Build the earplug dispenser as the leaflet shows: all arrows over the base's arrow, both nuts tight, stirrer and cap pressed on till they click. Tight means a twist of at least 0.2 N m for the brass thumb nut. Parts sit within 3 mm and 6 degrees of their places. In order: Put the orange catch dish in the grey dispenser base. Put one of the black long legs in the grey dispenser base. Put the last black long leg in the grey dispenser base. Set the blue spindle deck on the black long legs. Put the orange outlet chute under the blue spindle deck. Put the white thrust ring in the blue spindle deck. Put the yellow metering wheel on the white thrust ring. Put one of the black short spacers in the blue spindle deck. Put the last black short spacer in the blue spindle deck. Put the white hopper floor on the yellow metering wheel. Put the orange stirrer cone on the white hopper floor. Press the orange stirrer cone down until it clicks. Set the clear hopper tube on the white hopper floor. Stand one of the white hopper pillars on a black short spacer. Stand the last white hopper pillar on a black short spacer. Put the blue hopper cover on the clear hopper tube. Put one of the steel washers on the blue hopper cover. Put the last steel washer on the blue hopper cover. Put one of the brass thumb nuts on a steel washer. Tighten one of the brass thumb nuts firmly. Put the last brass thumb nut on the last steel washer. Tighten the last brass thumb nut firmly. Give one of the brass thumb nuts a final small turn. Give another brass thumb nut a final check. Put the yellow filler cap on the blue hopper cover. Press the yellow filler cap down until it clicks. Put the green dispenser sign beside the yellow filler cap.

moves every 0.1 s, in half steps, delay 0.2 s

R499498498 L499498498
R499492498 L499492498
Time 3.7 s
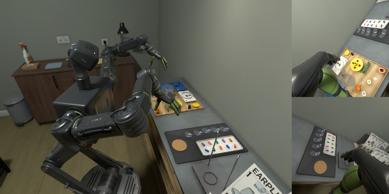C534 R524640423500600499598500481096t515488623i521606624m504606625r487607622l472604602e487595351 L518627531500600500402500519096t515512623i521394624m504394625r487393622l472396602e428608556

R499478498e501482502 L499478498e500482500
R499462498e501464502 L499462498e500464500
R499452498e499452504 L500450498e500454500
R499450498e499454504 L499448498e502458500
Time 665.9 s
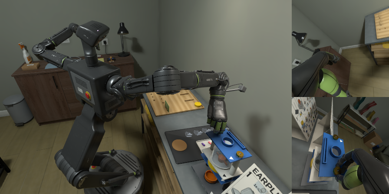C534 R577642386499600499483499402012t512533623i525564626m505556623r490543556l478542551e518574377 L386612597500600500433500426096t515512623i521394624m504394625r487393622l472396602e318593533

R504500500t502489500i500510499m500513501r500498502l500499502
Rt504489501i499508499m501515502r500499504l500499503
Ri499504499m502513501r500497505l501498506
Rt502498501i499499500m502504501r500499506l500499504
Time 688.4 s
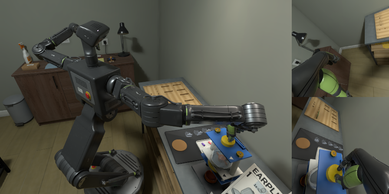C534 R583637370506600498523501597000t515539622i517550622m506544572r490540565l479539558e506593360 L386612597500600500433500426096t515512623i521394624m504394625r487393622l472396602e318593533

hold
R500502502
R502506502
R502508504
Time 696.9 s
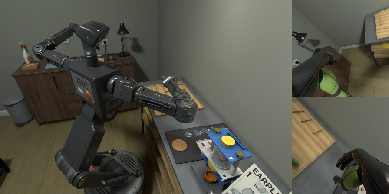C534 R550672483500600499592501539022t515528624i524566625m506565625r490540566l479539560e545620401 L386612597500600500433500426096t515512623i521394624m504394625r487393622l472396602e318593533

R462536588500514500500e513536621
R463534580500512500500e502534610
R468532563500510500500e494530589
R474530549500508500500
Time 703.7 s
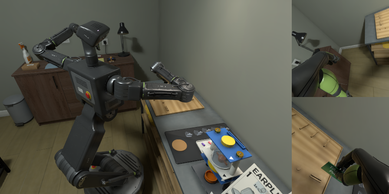C534 R540658506500600499597500523000t515539624i523553625m504551626r490543556l478542550e550616429 L386613597500600500433500426096t515512623i521394624m504394625r487393622l472396602e318593533

R537466404502498498500
R539472402500498498500
R539474400
R539474402500498500500
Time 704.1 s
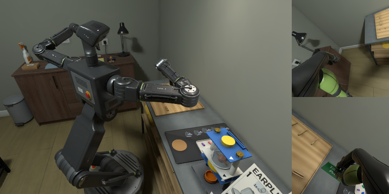C534 R548649486501600500597499524000t515539624i523553625m504551626r490543556l478542550e546612404 L386613597500600500433500426096t515512623i521394624m504394625r487393622l472396602e318593533

R539472400
R539472402500498498500
R539474402
R541474402
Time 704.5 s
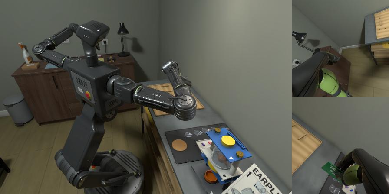C534 R557643462501600500597499526000t515539624i523553625m504551626r490543556l478542550e533610380 L386612597500600500433500426096t515512623i521394624m504394625r487393622l472396602e318593533

R541472402500498498500
R541472402e422504437
R539474402e429508450
R539474404500498498500t501519492i498491495e436506462
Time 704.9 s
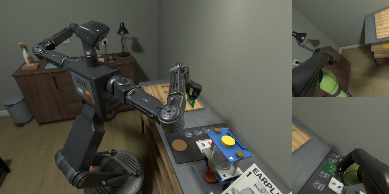C534 R565638443503600500596498527000t515539624i523553625m504551626r490543556l478542550e515609363 L386612597500600500433500426096t515512623i521394624m504394625r487393622l472396602e318593533

R539472404e443504469
R539474404e454508476
R539474406
R541474404500498498500
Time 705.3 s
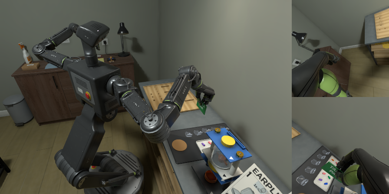C534 R574631419503600500596497528000t515540624i523553625m504551626r490543556l478542550e503610357 L386612597500600500433500426096t515512623i521394624m504394625r487393622l472396602e318593533

R541474404
R539474404500498498500
R539474404e500506500
R539476406500498498500e508508501
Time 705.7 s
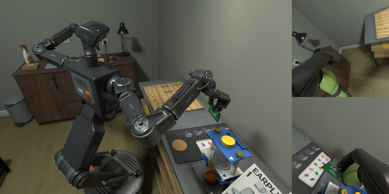C534 R581627400504600501596496529000t515540624i523553624m504551626r490543556l478542550e498611355 L386612597500600500433500426096t515512623i521394624m504394625r487393622l472396602e318593533

R538484414
R535494420
R526510437
R518524458
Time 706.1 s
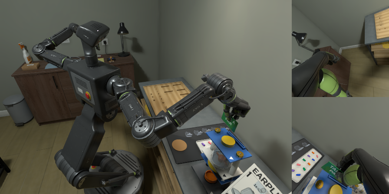C534 R589623380505600501595495530000t515540624i523553624m504551626r490543556l478542550e501611356 L386612597500600500433500426096t515512623i521394624m504394625r487393622l472396602e318593533

R512528479500500498500
R505524493
R502514502t500518493i498491497m501489494
hold
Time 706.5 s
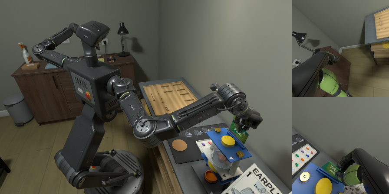C534 R593628372505600502595494530000t515540624i523553624m504551626r490543556l478542550e500612355 L386612597500600500433500426096t515512623i521394624m504394625r487393622l472396602e318593533

hold
Rm499491495
hold
hold
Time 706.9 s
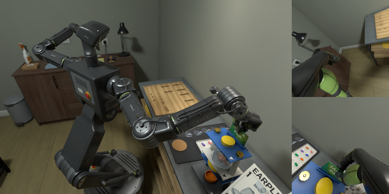C534 R593629372506600501595494530000t515539624i522553625m506551626r490543556l478542550e500613355 L386612597500600500433500426096t515512623i521394624m504394625r487393622l472396602e318593533

R500498504
R501498506
hold
R500498504
hold
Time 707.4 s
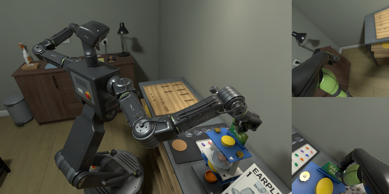C534 R593629372506600501595494530000t515539624i522553625m506551626r490543556l478542550e500612355 L386612597500600500433500426096t515512623i521394624m504394625r487393622l472396602e318593533

hold
R501500506494496499500
R501502508485494495500
R499502510484492496500
R499502510485494495500
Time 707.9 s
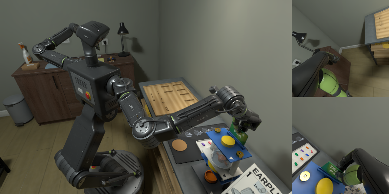C534 R593629373508600495594494534000t515539624i522553625m506551626r490543556l478542550e499612355 L386612597500600500433500426096t515512623i521394624m504394625r487393622l472396602e318593533

R501502506490496497500
hold
hold
hold
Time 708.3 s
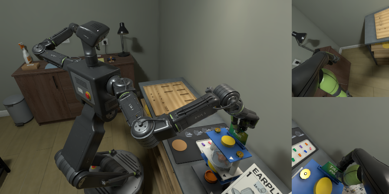C534 R593630373509599489593495536000t515539624i522553625m506551626r490543556l478542550e499612355 L386612597500600500433500426096t515512623i521394624m504394625r487393622l472396602e318593533

hold
R502498504500500498500
Rt501518492m499490494
R500498502
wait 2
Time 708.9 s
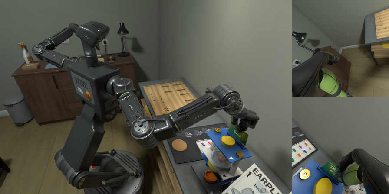C534 R593630373510599490593494536000t515539624i522553625m507551625r490543556l478542550e499612355 L386612597500600500433500426096t515512623i521394624m504394625r487393622l472396602e318593533

hold
R500500502502500500500
R500502502502500502500
R502502500
R502502502
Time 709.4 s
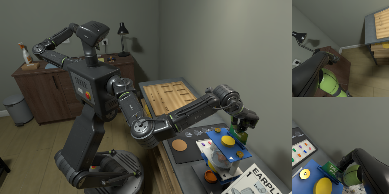C534 R593630373510599491593494536000t515539624i522553625m507551625r490543556l478542550e498612355 L386612597500600500433500426096t515512623i521394624m504394625r487393622l472396602e318593533

R500502504
R500502504
hold
R500500502
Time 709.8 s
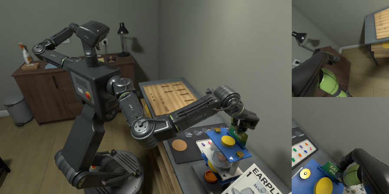C534 R593631373510599491593494536000t515539624i522553625m507551625r490543556l478542550e498612355 L386612597500600500433500426096t515512623i521394624m504394625r487393622l472396602e318593533

hold
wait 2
R500500504
R501504506502498500500
R501506506
